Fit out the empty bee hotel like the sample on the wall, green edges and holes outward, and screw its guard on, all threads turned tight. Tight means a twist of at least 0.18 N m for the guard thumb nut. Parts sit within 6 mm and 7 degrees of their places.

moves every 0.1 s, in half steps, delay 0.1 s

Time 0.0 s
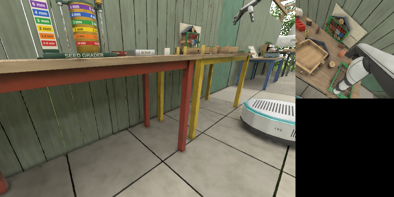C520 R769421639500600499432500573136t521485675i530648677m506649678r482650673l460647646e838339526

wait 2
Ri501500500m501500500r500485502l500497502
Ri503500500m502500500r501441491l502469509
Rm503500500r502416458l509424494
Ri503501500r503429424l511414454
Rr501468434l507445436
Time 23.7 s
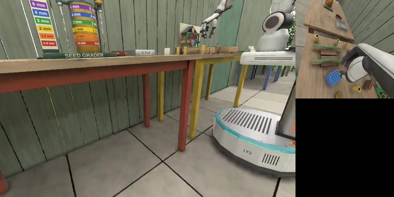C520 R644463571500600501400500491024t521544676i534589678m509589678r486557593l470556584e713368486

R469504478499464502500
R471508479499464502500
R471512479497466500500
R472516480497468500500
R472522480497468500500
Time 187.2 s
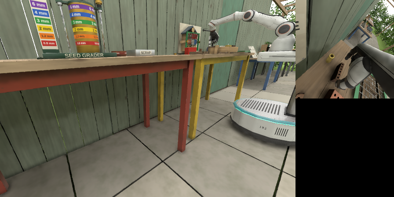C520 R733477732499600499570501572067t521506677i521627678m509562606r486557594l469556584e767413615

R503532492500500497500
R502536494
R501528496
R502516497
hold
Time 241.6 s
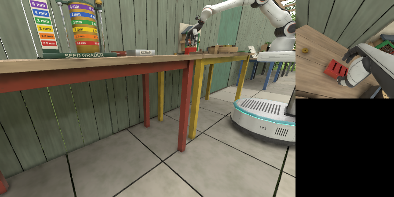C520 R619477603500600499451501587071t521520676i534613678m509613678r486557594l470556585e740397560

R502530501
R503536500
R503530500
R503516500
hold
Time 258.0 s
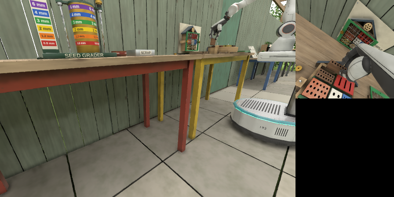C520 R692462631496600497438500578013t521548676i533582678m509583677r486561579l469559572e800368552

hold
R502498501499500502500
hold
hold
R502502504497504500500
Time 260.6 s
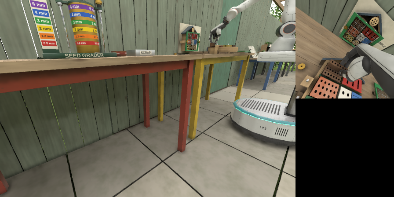C520 R690475628499600498441501581013t521548676i533582678m509583677r486561579l469559572e795369555

R503510500
hold
Rt505529490i498485495
hold
Rt503522493i498489496m499490496
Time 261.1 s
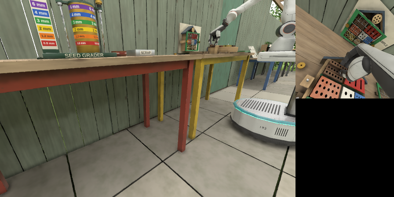C520 R690478628499600498441501581013t521548676i533582678m509583677r486561579l469559572e794369556

Rt501507498i499496499m500496499
Rt499499500i499500500m500501500
Rt499499500i500501500
Rt500499499i500502499m500502499
Rt500498499i500502499m500502499
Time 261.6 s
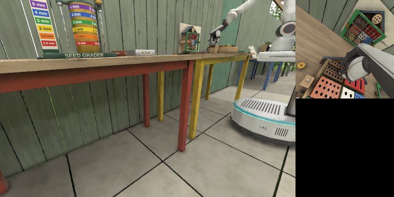C520 R690478628499600498441501581017t521546677i533584679m509585678r486561579l469559572e794369556

Rt500497500i499503500m500504500
Ri500503500m500503500r500500501l500500501
R503496500t500499500i500503500r500499502l500499502
R503484500m500501500r500497509l501497507
R502468501t500501500r500498506l502496507
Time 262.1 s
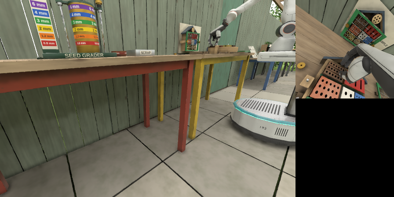C520 R690478628499600498441501581024t521543676i533588678m509589677r486561580l469559573e794369556

R502458501r500498509l501498507
R503456500m500500501r500499507l500499505
R503462500r500498505l500501504
R500468500r500500503l501500503
R503482500r500500501
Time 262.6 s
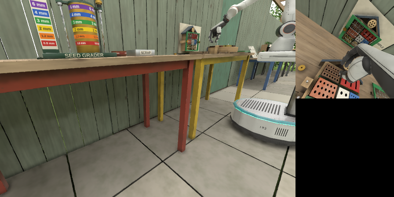C520 R690468628499600498441500581024t521544676i533589678m509589678r486557593l469555583e797368553

R503492500
hold
hold
B500501500
B501509500
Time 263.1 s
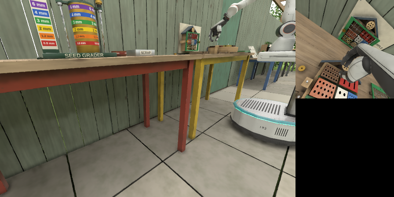C520 R690466628499600498441501581023t521544676i533589678m509589678r486557594l470555584e798368553

B502524500
R497500498501500498500 B504539500
B504549499
B505552499
B504548500
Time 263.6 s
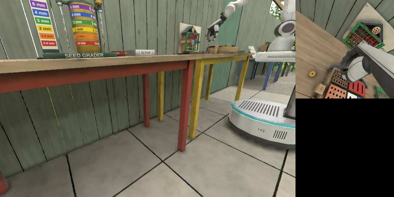C520 R676466617499600498441501581023t521544676i533589678m509589678r486557594l470555584e786368544

B503537500
B502523500
hold
hold
hold
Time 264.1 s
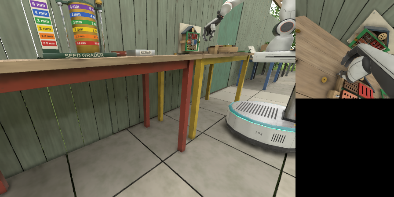C520 R665466609500600499441501581023t521544676i533589678m509589678r486557594l470555584e772368534

hold
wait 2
R503498500
hold
hold
R524498515500508500500t501498500i500502500m500502500
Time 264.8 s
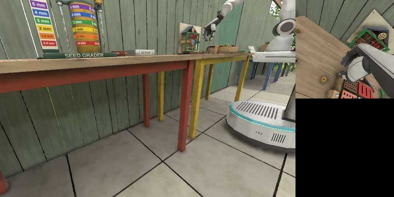C520 R665466609499600499441501581023t521544676i533589678m509589678r486557594l470555584e772368534

R550498530500516500500t501492500i500508500m500508500
R573498546500522500500t500487500i500513500m500513500
R587500554500526500500t500484500i500516500m500516500
R592498557502530501500t500483500i500517500m500517500
R593500559503532500500t500482500i500517500m500517500
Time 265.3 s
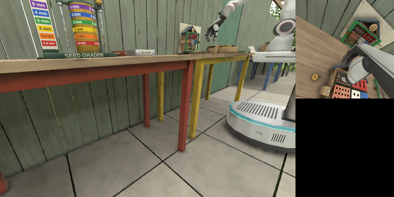C520 R679466618499600499454501589049t521532676i533602678m509602678r486557594l470555584e777368532

R593498559502530497500t500482500i500517500m500517500
R593500559502530497500t500482500i500518500m500517500
R592498560501530498500t500482500i500518500m500517500
R592500557501530498500t500484500i500514500m500515500
R593500559502530497500t500490500i500509500
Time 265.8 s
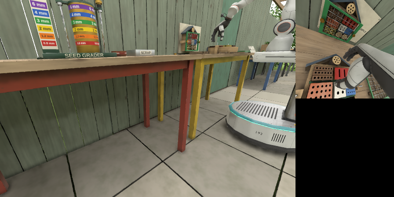C520 R701466632498600500478500598099t521507677i533627678m509627678r486557594l470555584e780368529

R593500559502530497500
R591498559502530497500
R595498560502532497500
R595500560502532497500
R591500559502530497500
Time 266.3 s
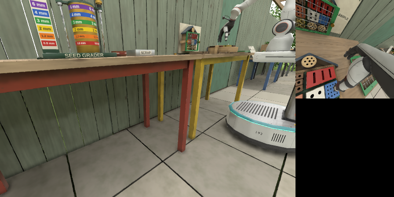C520 R728466649498600500510500600124t521494677i533639678m509639678r486557594l470555584e779368531

R591500559502530497500
R594498561502530497500
R592498557502530497500
R592500557502530497500
R591502559502530497500
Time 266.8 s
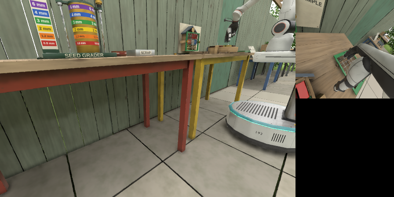C520 R750466664498600501534500594124t521494677i533639678m509639678r486557594l470555584e777368539

R589504558502530497500
R587506557502530497500
R584510554502528497500
R582516553502526497500
R579524551502526497500
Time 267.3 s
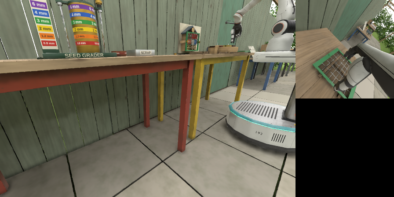C520 R777468681500600501560499580124t521494677i533639678m509639678r486557594l470555584e776371554

R574532548502524497500
R568540543502522497500
R558552536502520497500
R542560530501516498500
R526562518501510498500
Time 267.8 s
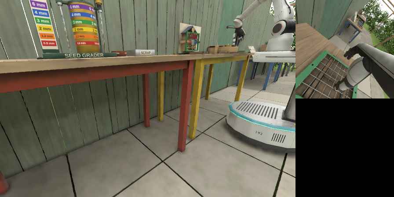C520 R796477693501600501576499565124t521494677i533639678m509639678r486557594l470555584e778378570

R513554509
R504532501
hold
hold
hold
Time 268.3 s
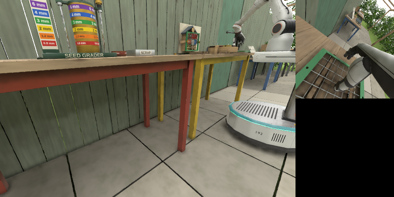C520 R800489696502600501579498561124t521494677i533639678m509639678r486557594l470555584e779381577

R498498499
hold
R498498499
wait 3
R498516496
R498532496501502498500
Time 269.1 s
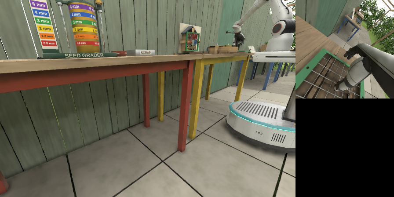C520 R800489696502600502579498561124t521494677i533639678m509639678r486557594l470555584e779381577

R498538496
R498528499
R500516497
hold
hold
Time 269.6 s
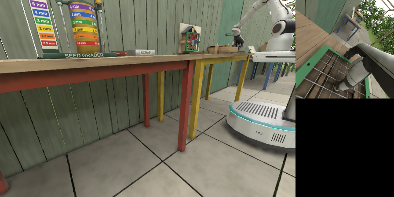C520 R799497695503600502579497561124t521494677i533639678m509639678r486557594l470555584e778383580

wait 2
Rt500503500i500498500m500498500
Rt500505500i500496500m500496500
Ri500496500
Rt500504500i500496500m500496500
Rt500505500i500496500m500496500
Ri500496500m500496500
Rt500504500i500496500m500496500
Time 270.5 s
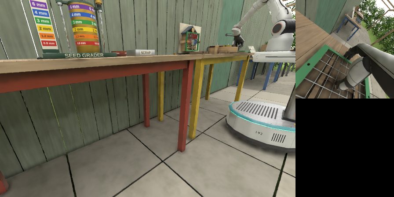C520 R799496695503600502579497561111t521501677i533633678m509633678r486557594l470555584e778383580

Rt500509501r500500499l500500499
Rt501521501i500492501m500492499r500500496l500500496
Rt501530500i499488501m500487499l501500496
R501494498i499487501r500500496l501501496
R500472497t501529500i499485501m499485499r500500496l501501496
R495444494502498501500r500500496
